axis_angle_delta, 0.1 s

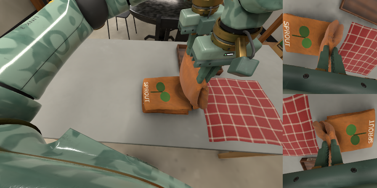R 437 -57 211, 7 -6 -100, -41 91 -9, 7. L 556 -5 211, 1 -11 -99, 42 -90 10, 7. Base. Camera 175 27 456, 49 21 -84, 39 -92 0

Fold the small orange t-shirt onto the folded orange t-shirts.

right position: -0.6 1.4 -1.0; rotation: -0.94 -0.35 0.00 1.0; gripper: 0.7
left position: -0.6 1.4 -1.0; rotation: -0.93 -0.37 0.00 1.5; gripper: 0.8
base: 0.0 0.0 0.0
